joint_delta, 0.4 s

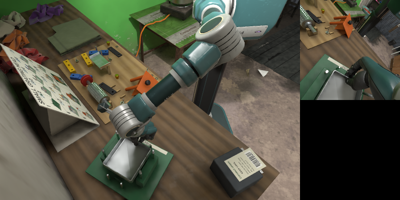R joints 105 8 126 71 49 82 -24, 464 -464 882, 17 -16 -97, -76 60 -23, 0, tips 14 38 124, 23 50 126, 6 52 125, -10 42 56, -22 42 51. Torso joints 666. Base. Camera 838 -437 1556, -64 4 -77, 8 100 -2

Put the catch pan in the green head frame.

R491503504499506491498500t503522492i497489495m499492495r500500500l501500500 B500500500
